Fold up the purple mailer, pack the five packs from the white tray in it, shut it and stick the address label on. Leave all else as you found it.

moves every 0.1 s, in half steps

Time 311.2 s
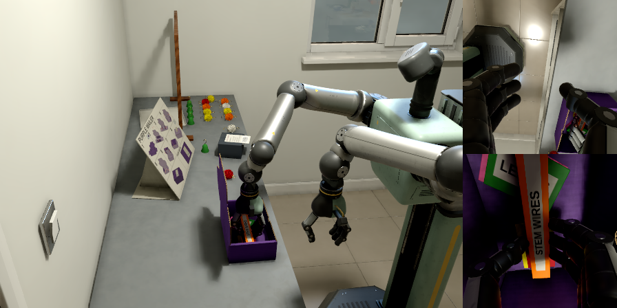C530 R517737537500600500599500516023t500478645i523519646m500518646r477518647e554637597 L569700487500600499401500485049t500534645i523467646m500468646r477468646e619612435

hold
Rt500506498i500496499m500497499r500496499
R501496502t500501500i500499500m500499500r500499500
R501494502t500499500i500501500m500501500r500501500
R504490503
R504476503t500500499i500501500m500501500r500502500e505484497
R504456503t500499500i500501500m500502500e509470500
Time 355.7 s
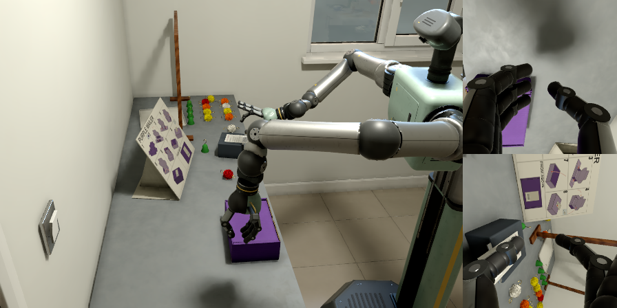C530 R522704677407537506463407503039t500470645i523603629m500527647r477601631e639641716 L509700496486599497402486483020t500519645i523482647m500482647r477482647e587614469

L498506492500498500500 B467480458
B482489476
hold
hold
hold
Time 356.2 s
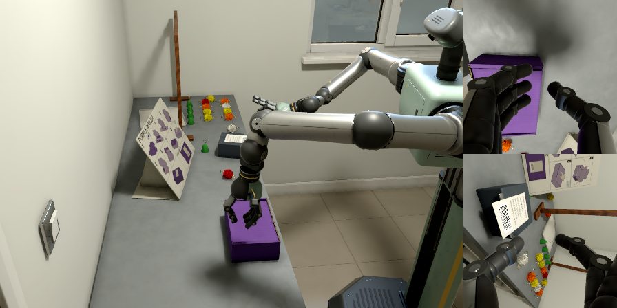C530 R534704688408538511462408505039t500470645i523603629m500527646r477601631e658641724 L509703508487599498402487488020t500519645i523482647m500482647r477482647e588615484

hold
hold
hold
hold
hold
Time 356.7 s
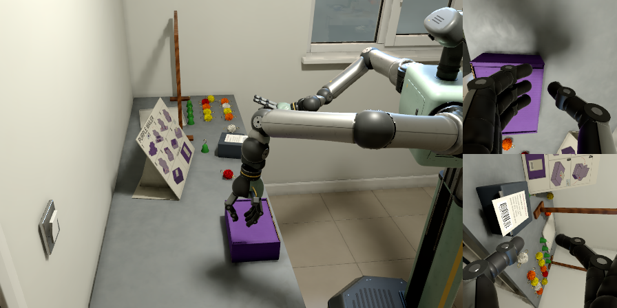C530 R535704690408538511463407505039t500470645i523603629m500527646r477601631e659641724 L511701510486599498402486489020t500519645i523482647m500482647r477482647e588615483

hold
hold
R512538499
R518578500
R512588501502500500500
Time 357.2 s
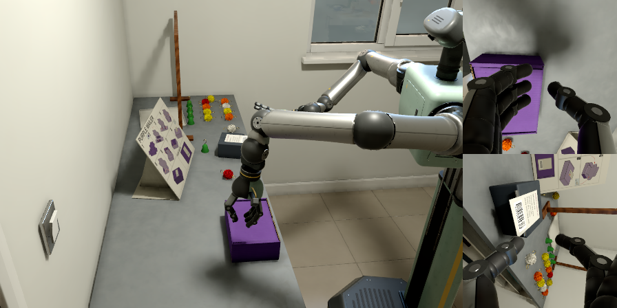C530 R537715690408538511462407505039t500470645i523603629m500528647r477601631e656644723 L511701509486599498402486489020t500519645i523482647m500482647r477482647e588615483

R502576500
R494562501
R494550501e459522485
R498528498
hold
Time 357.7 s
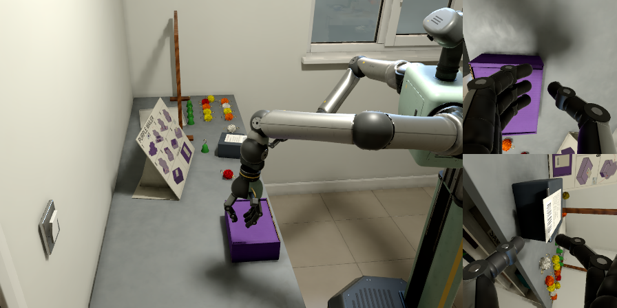C530 R535728690408538511463407505039t500470645i523603629m500528647r477601631e647650720 L510702509487599498402486489020t500519645i523482647m500482647r477482647e588615483

hold
hold
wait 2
R502498500
R502498502
hold
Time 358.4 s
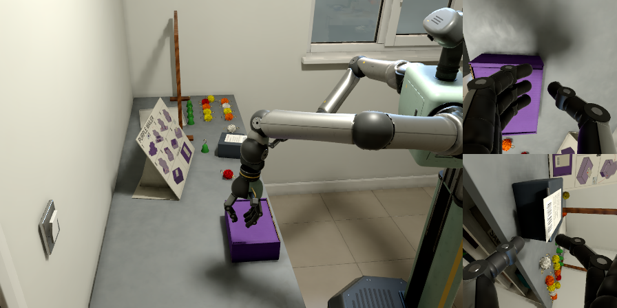C530 R535728690408538512462407505039t500470645i523603629m500528647r477601631e647650720 L510702509487599498402486489020t500519645i523482647m500482647r477482647e588615483

hold
hold
R486502495500498502500t500503500m500497500r500502498
R467508493500496502500t500505500m500495500
R459508493
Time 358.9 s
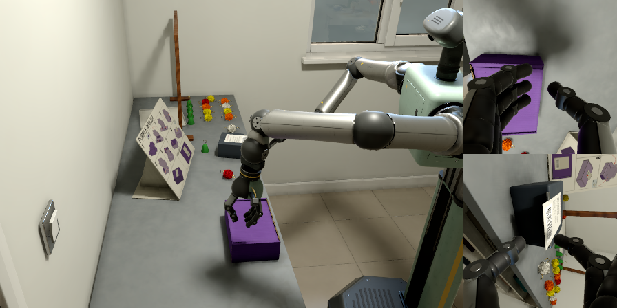C530 R530729690408537510463407504034t500473645i523603629m500525647r477600631e644651719 L510701509487599498402486489020t500519645i523482647m500482647r477482647e588615483

R462504499t500505500m500495500
R470498503t500505500m500495500
R480496502t500505500m500495500
R488496501t500505500m500495500
R494496501t500505500m500495500
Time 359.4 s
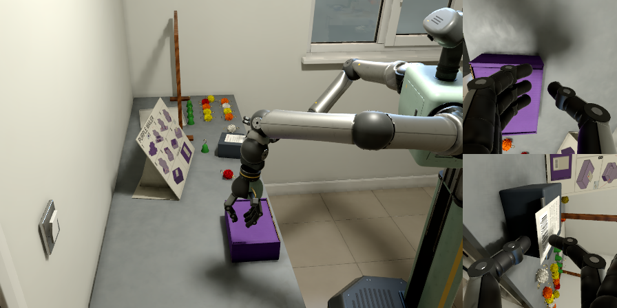C530 R524730690408537510463407504020t500480645i523603629m500518647r477600631e640652717 L510701509487599498402486489020t500519645i523482647m500482647r477482647e588615483

Rt500505500m500495500
Rt500505500m500495500
Rt500505500m500495500
R502496498t500505500m500495500
Rt500505500m500495500
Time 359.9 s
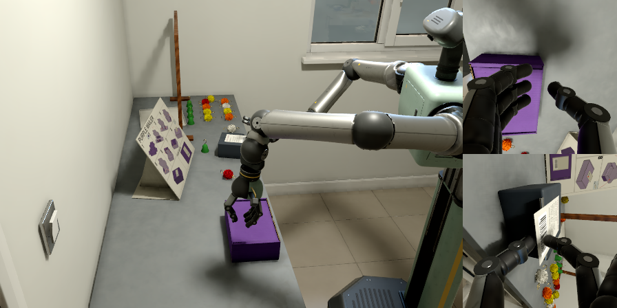C530 R523729690408537510463407504007t500486645i523603629m500511647r477600631e639652717 L510701509487599498402486489020t500519645i523482647m500482647r477482647e588615483

Rt500505500m500495500
R502496500t500505500m500495500
Rt500505500m500495500
Rt500505500m500499500
R500494500t500505498i500498501m500491496r500501499
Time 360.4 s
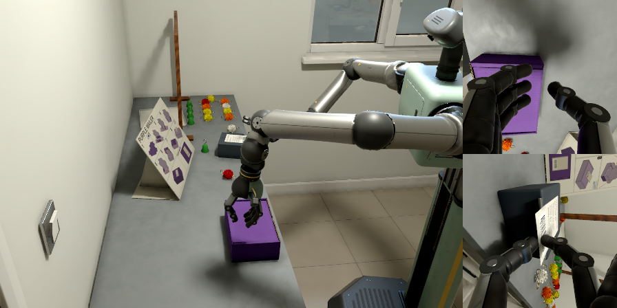C530 R524729690408537510463407504000t500491645i523603629m500508648r477600631e640652717 L510701509487599498402486489020t500519645i523482647m500482647r477482647e588615483

R498484500t500510494i500494505m500482490r500498501
R496472500t500514492i500494505m500474485r500495504e498484502
R496468500i500494505m500476486r500494505
R498464498i500494505r500495504
R494460499i500493505m500477487r500496502
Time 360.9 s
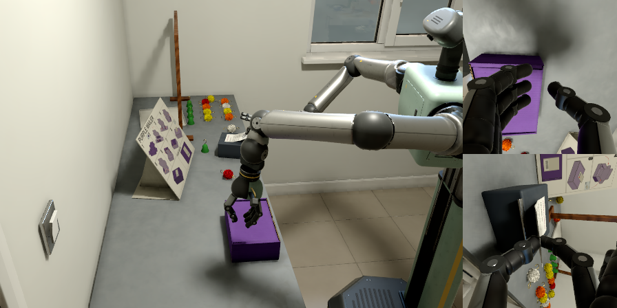C530 R522722690408537510463407504000t500493644i523594636m500505646r477592638e641649718 L510702509487599498402487489020t500519645i523482647m500482647r477482647e588615483

R490456499i500493504r500497502
R484452501i500493504
R480452502i500493504m500478488r500495503
R478450500i500493504r500496503
R480446500i500493504
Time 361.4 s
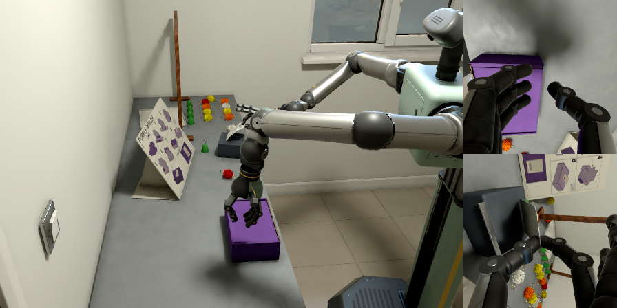C530 R517709691408537510463407504000t500493644i523584642m500505646r477587641e643645719 L510702509487599498402487489020t500519645i523482647m500482647r477482647e588615483

R486438501i500493503r500498501e500478502
R492440501r500502499e500478502
R496460500e502484502
Rr500501499
Rr500500499
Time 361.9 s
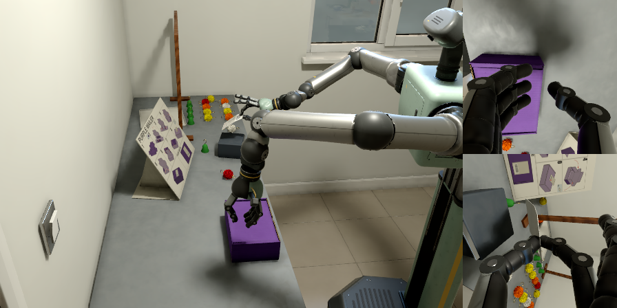C530 R515700691408537510463407504000t500493644i523578645m500505646r477587641e644640720 L510702509487599498402486489020t500519645i523482647m500482647r477482647e588615483

hold
Rr500497502
Rr500494503
R504498498
Rr500497501
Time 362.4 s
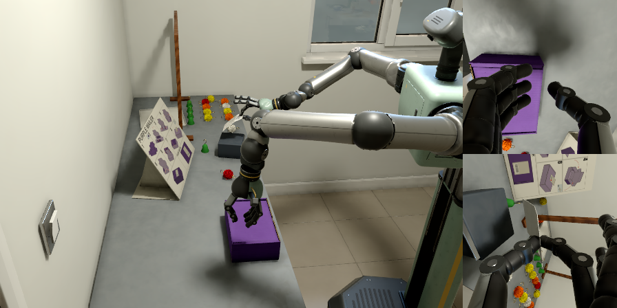C530 R515700691408537510463407504000t500493644i523578645m500505646r477581644e644640720 L510701509487599498402486489020t500519645i523482647m500482647r477482647e588615483

Rr500497501
hold
hold
R504498451500498500500 Lt500503500i500497500m500497500r500497500
R506498403500496500500 Lt500507500i500494500m500494500r500494500
R504498383500496500500e448502478 Lt500510500i500491500m500491500r500491500
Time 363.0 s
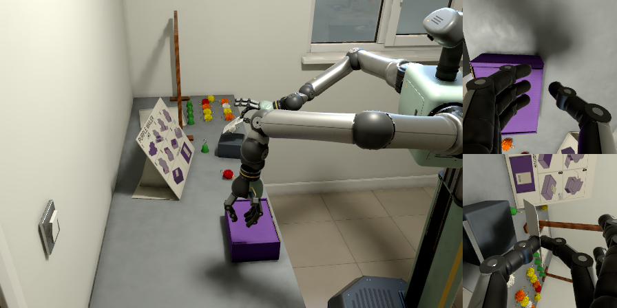C530 R515700681408537508463407503000t500493644i523578645m500505646r477579644e641641719 L510701509487599498402486489024t500521645i523480647m500480647r477480647e588615483

R504496385500496500500e441502473 Lt500510500i500490500m500490500r500490500
R504496385500494500500e443506471
R506498387e441510467
R506498387500496500500e436510461
R506498387500494500500e436508457
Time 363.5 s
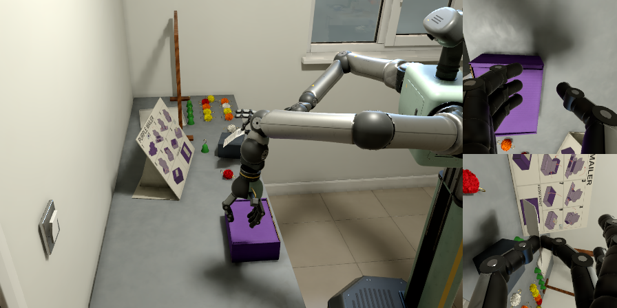C530 R516700650407538505462407502000t500493644i523578645m500505646r477579644e626643711 L510702509487599498402486489043t500531645i523470647m500470647r477470647e588615483

R505498389500494500500e438512453 L502496500
R507498389500496500500e437518447
R507498389498496500500e439522441
R507500391500496500500e443526439 L504498500
R507498389500494500500e446530434
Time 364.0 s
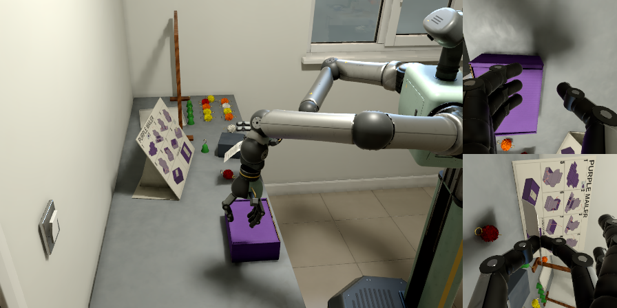C530 R518700621407538501462407500000t500493644i523578645m500505646r477579644e610647697 L510701509487599498402486489044t500531645i523470647m500470647r477470647e588615483

R506500387500494500500e450536430
R507498391500496500500e454538430
R509498391500496500500
R507498391500496500500 L504498502
R507500389498494500500
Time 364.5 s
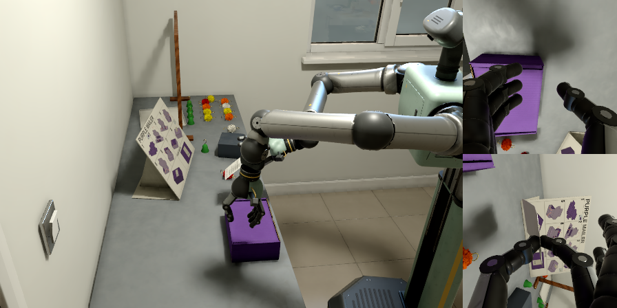C530 R519700590407538496462407498000t500493644i523578645m500505646r477579644e598657677 L510701509487599498402486489044t500531645i523470647m500470647r477470647e588615483

R507500391500494500500
R509498391500494500500
R509498393
R507498393498496500500e480506403
R509502393500494500500e486504403
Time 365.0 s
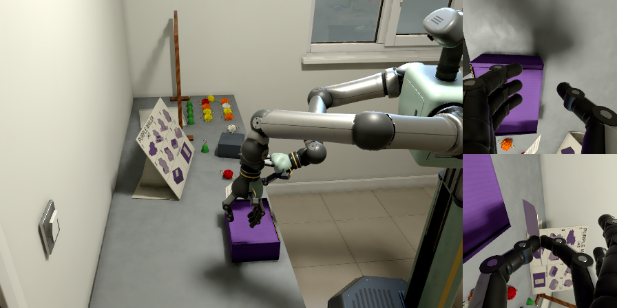C530 R521700560408538492462407497000t500493644i523578645m500505646r477579644e592664652 L510701509487599498402486489044t500531645i523470647m500470647r477470647e588615483

R509504399500494500500e494508408 L503498508
R516520432500496498500e501512436 L497512534502500498500
R519534466500498496500e503512466 L489528563501500494500
R520540494499500494500 L485536578499500490500
R520536504499500494500 L485536580499500490500
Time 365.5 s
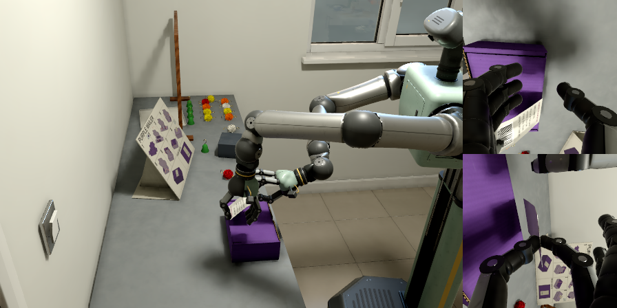C530 R524706543409540490461408495000t500493644i523578645m500505646r477579644e592667637 L509706517490599499401490489044t500531645i523470647m500470647r477470647e583618494

R525532506499498494500 L486538575501500490500
R528528504501498494500 L488538569501500492500
R528530502501500492500 L489540565501500494500
R526530498501498492500 L491542561501500494500
R518532504501500492500 L497542536
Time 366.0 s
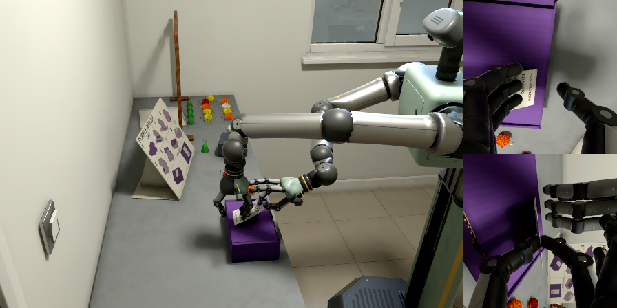C530 R531716544412546490454411495000t500493644i523578644m500505646r477579644e594672638 L504718538500600500401500488044t500531645i523470647m500470647r477470647e577631522

R517532507501500492500 L501536516
R512520503501500494500 L504528498
L506520498
R502498500 L506510499
hold
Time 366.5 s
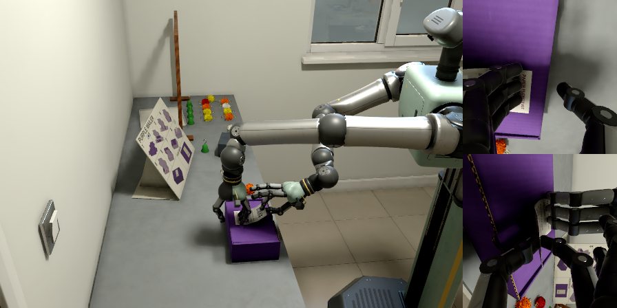C530 R533720545414550490451413494000t500493644i523578644m500505646r477579644e596676638 L504725540500600500401500488044t500531645i523470647m500470647r477470647e577637527

L506500499
hold
Lr500501500
Lm500501500
R500498504
hold
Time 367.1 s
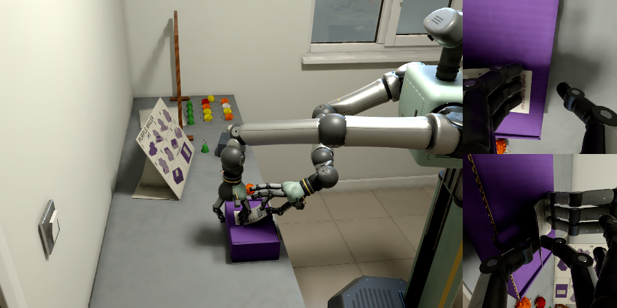C530 R532720545414550490450413494000t500493644i523578644m500505646r477579644e596676638 L504725540500600500401500488043t500531645i523470647m500470647r477470647e577637527

hold
hold
R500496502t500507497m500488495 L506508499
R498494502t500501500m500499500 L506514499m500500499
R500494502t500499500m500501500 L506516499
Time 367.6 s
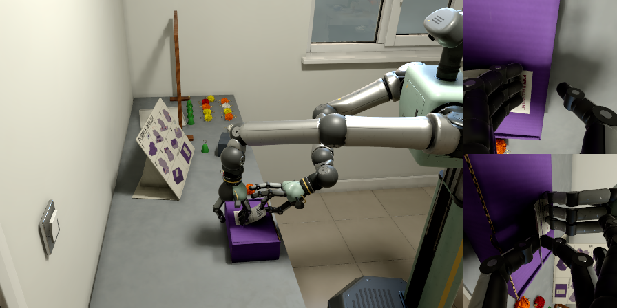C530 R532720545414550490451413494000t500492644i523578644m500506647r477579644e596675639 L504726540500600501401500488043t500531645i523470647m500471646r477471646e577637527

R502494502
R504494504t500499499m500501499
R510492503t500499499i500502499m500501499r500502499 Lm500499501r500499501
R520492504t500496499i500503499m500506500r500503499
R530494503t500492499i500513493m500509500r500512493
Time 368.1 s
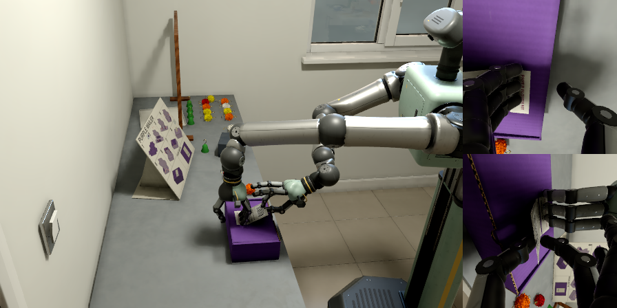C530 R534719546414550490450413494004t500487645i523579644m500508646r477580644e596676639 L504726540501600501401501488045t500531645i523470646m500469646r477469646e577637528

R540494503t500492499i500517490m500508501r500514492
R547492506498500498500t500495498i500516490r500513492 Lm500504501
R534492527487498493500t500498498i500513491r500511492 Lm500506500r500506500
R513492553477496486500i500508494r500509493
R488494575470496480500t500501499i500505496m500501500r500507494e543540601 Lm500505500r500505500
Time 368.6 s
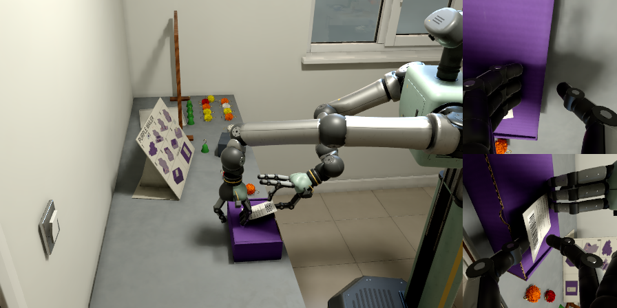C530 R540718553418554483444417503020t500478644i523601631m500516647r477599632e599680650 L504726540501600501401501488045t500531645i523471646m500468646r477468646e577638528

R473498585466496477500r500505496e557548600 Lm500505500r500505500
R467498587464496477500t500502500
R467500579466498481500 Lm500505500r500505500
R462508549479498488500t500502500
R458518520489498493500t500502500
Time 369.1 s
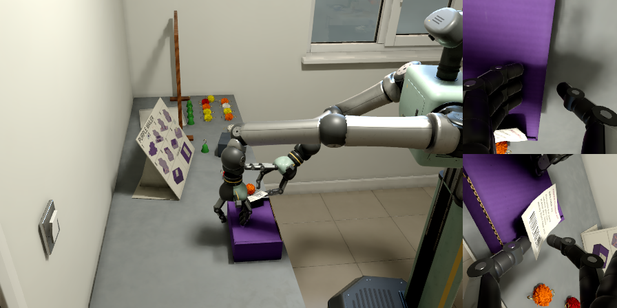C530 R531719571429561465431431522019t500480644i523602629m500516647r477603629e613690670 L505726540501600501401501488044t500531645i523471646m500469646r477469646e577638528

R464524501
R476524498 Li500498501m500505501r500505501
R488522499t500501501 Li500497501
R496520498
R500518500t500497502 Li500498500m500505500r500505500
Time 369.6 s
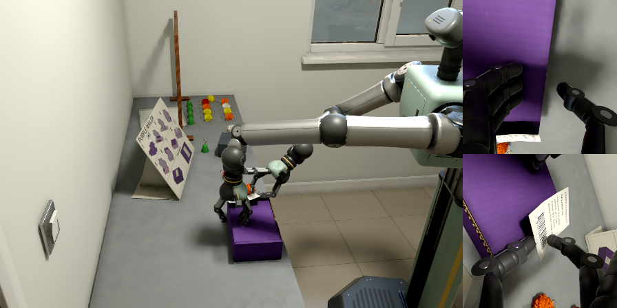C530 R527723571429561464430432522011t500487642i523602629m500516647r477603629e612690669 L505726540501600501401501489043t500531645i523469647m500470647r477470647e577638528

Rt500494503
Rt500491504
Rt500489504 Li500501500
Rt500492504m500498500 L498512498
R496506500t500494503m500495500 L498500498m500504500
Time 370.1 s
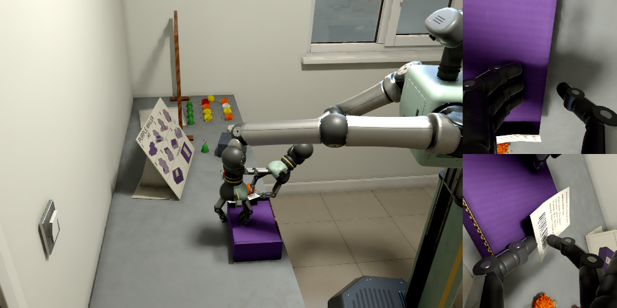C530 R527723571429561464430432522010t500488643i523602629m500516647r477603629e613690669 L505726540501600501401501489042t500531645i523469647m500471647r477471647e577638528

R498496500 L497486494m500504499r500504499
R498486500t500495502m500495500 L500470480498500504500m500502499r500502499
R502476496m500495500 L507456467499500506500m500497500r500498500
R505466484504502506500m500495500e485486487 L513452459501500506500m500496500r500496500
R506464473511502509500m500495500 L515454461501500506500
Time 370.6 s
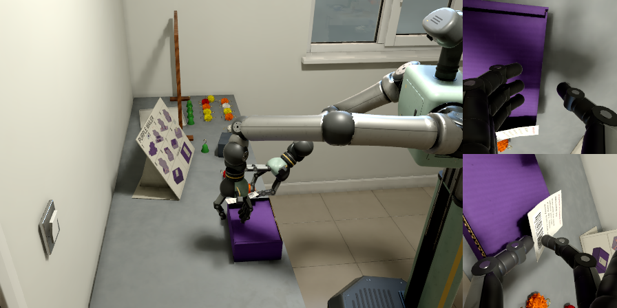C530 R526718569428560466432430521007t500483645i523602629m500508647r477603629e611689668 L505717533497600500401497489042t500531645i523470647m500472647r477472647e577629515

R501468470513502511500t500501500m500499500 L511458465501500506500m500498500
R500472472513502511500t500504499i500499501m500495498r500498502 L510462471498500504500
R498468472511502511500t500507497i500496503m500491495r500494505 L508462475498500502500r500499500
R500470474511502511500t500508497i500493506m500489494r500494505 L506462477500500502500
R503480484i500493505r500494505 L507476485500500502500
